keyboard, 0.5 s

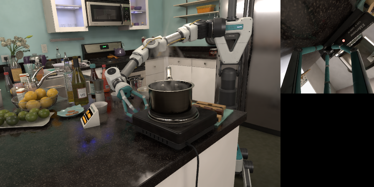R -20 326 804, 45 44 -78, 43 -87 -24, 36, tips 0 -24 199, 21 12 199, -21 12 200. Base. Camera 371, -2 28 96, 100 5 0

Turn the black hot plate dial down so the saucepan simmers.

> d2 s2 x14 thumb 0 7 0 index -7 -4 0 middle 2 -1 -1
